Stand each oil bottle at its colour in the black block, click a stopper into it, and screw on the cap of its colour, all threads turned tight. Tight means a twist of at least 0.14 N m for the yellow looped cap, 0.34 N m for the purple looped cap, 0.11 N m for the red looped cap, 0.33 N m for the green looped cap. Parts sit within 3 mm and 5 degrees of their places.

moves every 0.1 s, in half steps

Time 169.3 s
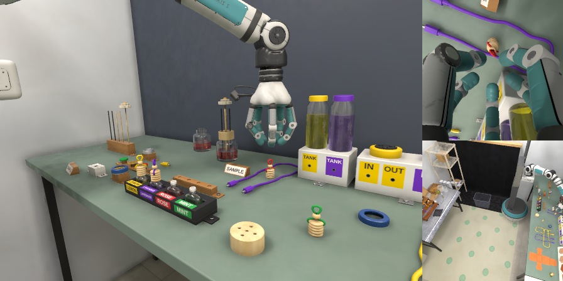C512 R540534406500600500599500516037t500474646i525492646m515522647r484521647l475492646e450430389

hold
R501520497
R501540497
R501554497
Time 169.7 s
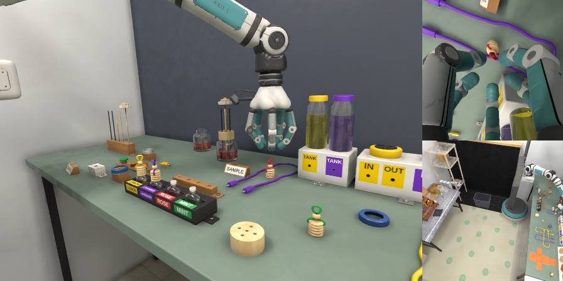C512 R540538406500600500599500516037t500474646i525492646m515522647r484521647l475492646e450432389

R501556497
R501556497
R501552497
R499542498
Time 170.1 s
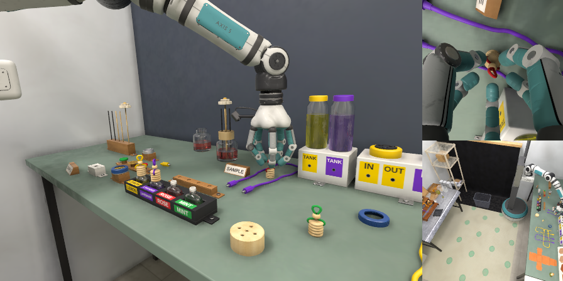C512 R540550406500600500599500516037t500474646i525492646m515522647r484521647l475492646e452441390

R499532498
R501524497
R501524497
R501514497
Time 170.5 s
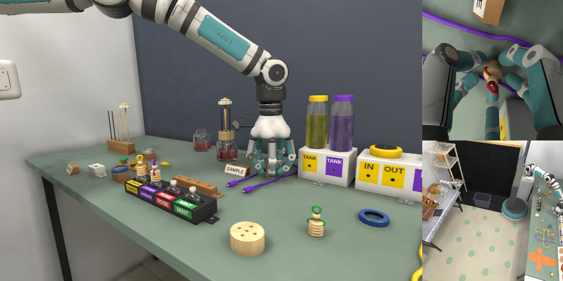C512 R540555406500600500599500516037t500474646i525492646m515522647r484521647l475492646e452445390

hold
hold
Rt500501500i499500500m499498500r502498500l501500500
Rt500505500i496501500m497495500r503496500l505502500
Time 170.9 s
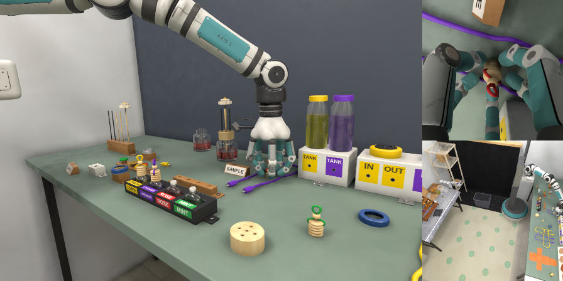C512 R540556406500600500599500516035t500475646i524492646m515521647r485520647l475492646e452445390

Rt500508500i492503500m495493500r503496500l508503500
Rt500504500i496502500m497495500r503495500l505502500
Rt500504500i495502500m497495500r504495500l505502500
Rt500501500i499500499m499499499r501499499l501500499
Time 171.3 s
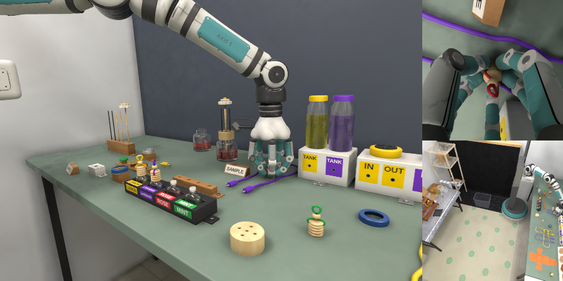C512 R540556406500600500599500516022t500481646i519494647m511515647r489515647l482494647e452445390

Rt500505498i493502497m496494496r504495496l507502497
Rt500508496i489503494m493490493r507491493l511503494
Ri490503495m494491495r506492495l510503495
hold
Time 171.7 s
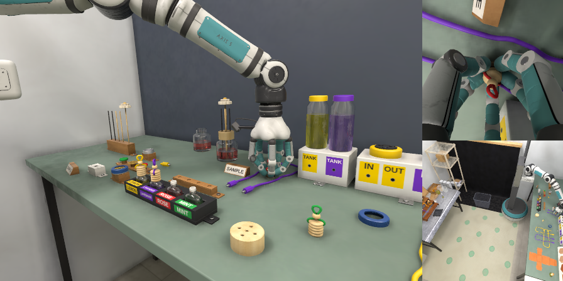C512 R540556406500600500599500516019t500483646i516495645m510514646r490514645l484495645e452445390

hold
R501480497
R496456495500498500500
R483434488500492500500
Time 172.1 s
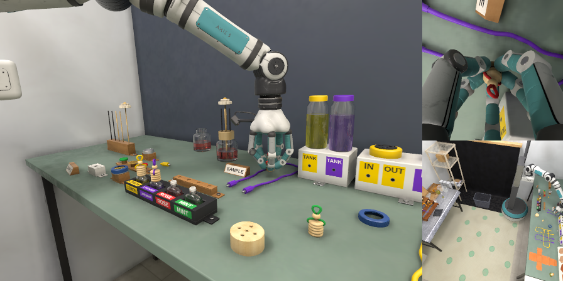C512 R539550406500600500599500517019t500483646i516495645m510514646r490514645l484495645e452441390

R464428477501486502500
R443434466501478502500i490504495m494491495l510504495
R425452457500470500500t500507496
R412472448500464500500m494491494l510504494
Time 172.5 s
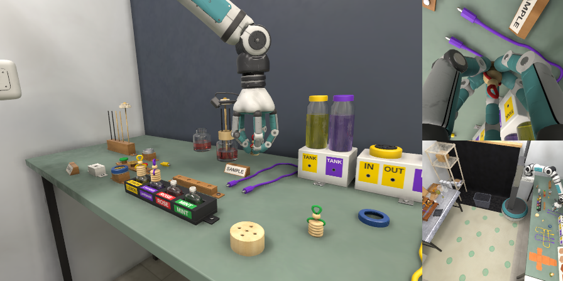C512 R526537399501600500594499535019t500483645i516495645m510514646r490514645l484495646e446418386

R403484443501460502500t500508495i488504493m493489493r506491495l512504493
R398492443501460502500t500509495m492488492r507490494l513504492
R398496443499460503500i487504493
R398496443499460503500
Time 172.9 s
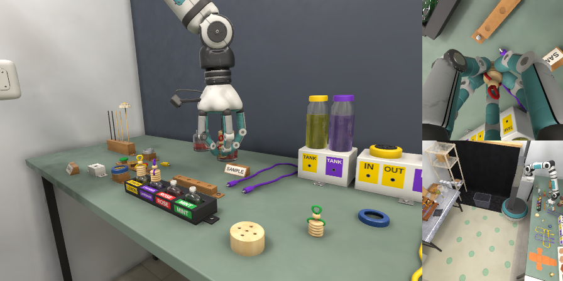C512 R504534387500600500579500561018t500483645i516495645m510514646r490514645l484495645e436400381

R400496442501460502500l512505493
R403496443501460502500
R409496447499462503500
R429496459498472501500
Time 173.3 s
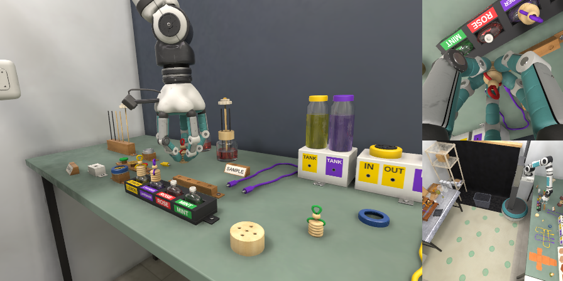C512 R484533375500600500558500581018t500483645i516495645m510514646r490514645l484495645e426390375

R454500474500482500500
R478502486501490502500
hold
hold
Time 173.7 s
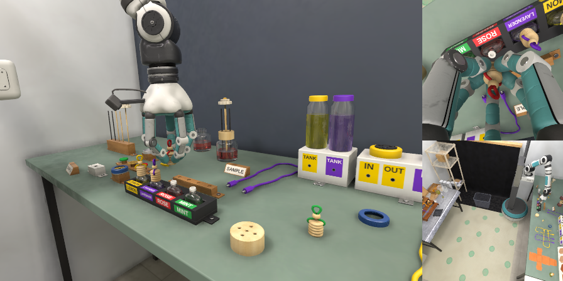C512 R479533373500600500553500585018t500483645i516495645m510514646r490514645l484495645e423387373

hold
R502514495
R504526494
R503534496
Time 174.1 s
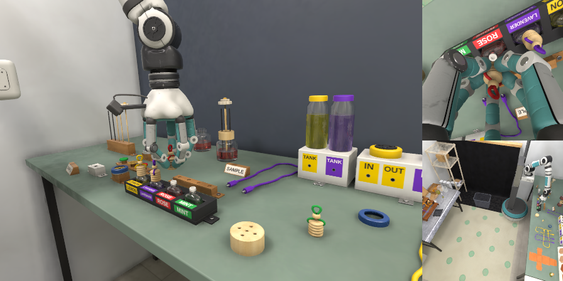C512 R480536373500600500553500585018t500483645i516495645m510514646r490514645l484495645e425389373

R501536497t500508496i487505492r506491494
R501532497
R501524497500498500500
R501518497500484500500
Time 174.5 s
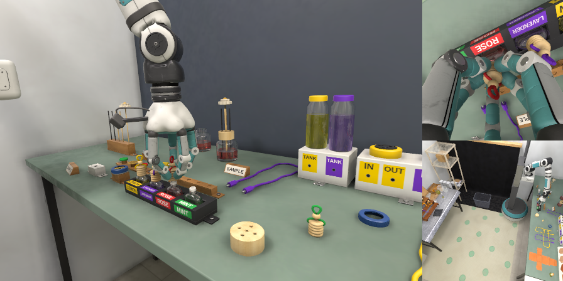C512 R480542373499600500552500586018t500483645i516495645m510514646r490514645l484495645e429392373

R501514497500470500500
R501510497500464500500
R501508497500464500500
R498508496500464500500
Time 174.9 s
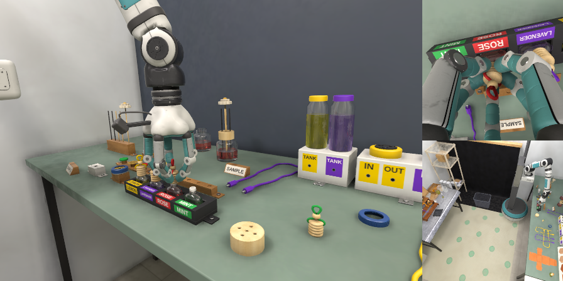C512 R480543373500600500527500596018t500483645i516495645m510513646r490514645l484495645e430394373

R498510496500462500500
R498510496500462500500
R501512497500464500500
R501512497500470500500
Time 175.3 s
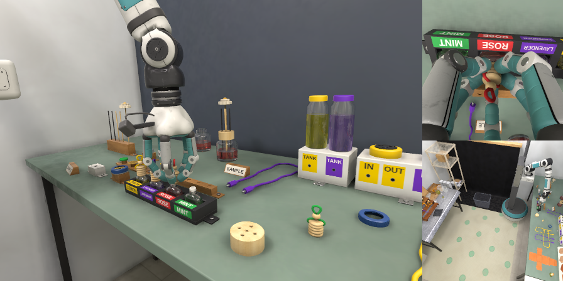C512 R480544373500600500501500600018t500484645i515496644m508514645r489514645l483495645e431394373

R500512496500474500500i489503494m494488493r507492495l513506492
R500512496500480500500
R500514496500486500500
R500512496500492500500i489501495m495487493r509490493l514506491
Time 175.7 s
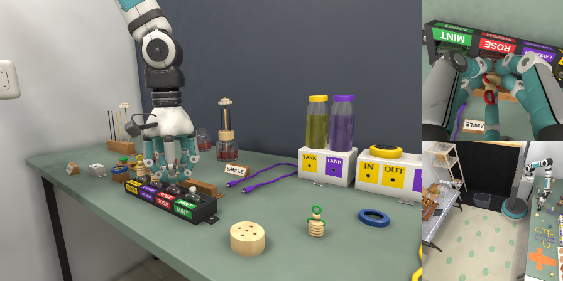C512 R480544373500600499487501599018t500484644i515497643m508515645r488514646l483495645e431394373

hold
R500508496
R500504496502500499500i488503494r506491495l513506493
hold
